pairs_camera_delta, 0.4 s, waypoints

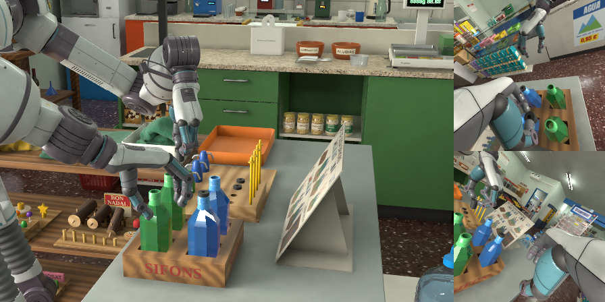R -131 108 1216, 29 86 42, 87 -42 25, 49, tips 22 23 153, 30 93 154, 6 93 154. L -112 -1 1501, -8 90 43, -36 -43 83, 9, tips 25 -36 133, 26 -76 135, 9 -56 79. Camera 743, 1 -95 -32

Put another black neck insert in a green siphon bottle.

R: position x=+0 y=+0 z=+0 rotation rx=+0.1 ry=+0.0 rz=+0.0 grip=+1 thumb thumb_x=+0 thumb_y=+0 thumb_z=+0 index index_x=+0 index_y=+0 index_z=+0 middle middle_x=+0 middle_y=+0 middle_z=+0 | L: position x=-45 y=+26 z=-86 rotation rx=+0.5 ry=-0.3 rz=+1.0 grip=-9 thumb thumb_x=+1 thumb_y=-7 thumb_z=-3 index index_x=+1 index_y=+6 index_z=-3 middle middle_x=+0 middle_y=+0 middle_z=+0
